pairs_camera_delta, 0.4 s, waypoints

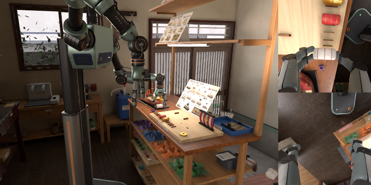R -4 28 862, 1 97 24, 20 -23 95, 126, tips 0 -75 146, 12 74 147, -12 74 147. L 169 107 1615, -2 97 24, -94 7 -34, 51, tips 0 34 145, 12 -34 146, -12 -34 147. Base. Camera 593, -1 -97 -24

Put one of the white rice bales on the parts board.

R: position x=+0 y=+0 z=-1 rotation rx=+0.1 ry=+0.0 rz=+0.1 | L: position x=-2 y=+55 z=-28 rotation rx=-0.3 ry=+1.1 rz=-1.6 grip=-15 thumb thumb_x=+0 thumb_y=-12 thumb_z=-2 index index_x=+0 index_y=+9 index_z=-2 middle middle_x=+0 middle_y=+9 middle_z=-1 | base forward=+0 left=+0 turn_left=+0.0
